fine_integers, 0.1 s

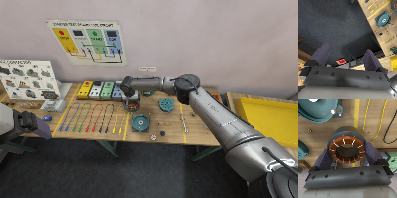R 646 -221 101, -1 0 -100, 53 85 -1, 90. L 446 144 493, 0 0 -100, 0 -100 0, 94. Base. Camera 217 -43 762, 47 -35 -81, -60 -80 0
64597,-22075,10126,-8609,-30152,62,8981,44612,14389,49260,-31414,-7,31,9400,0,0,0

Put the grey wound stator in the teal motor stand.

63791,-21982,16526,-8880,-30106,-67,7982,44759,14303,49267,-31417,-9,6,9400,8,11,-1
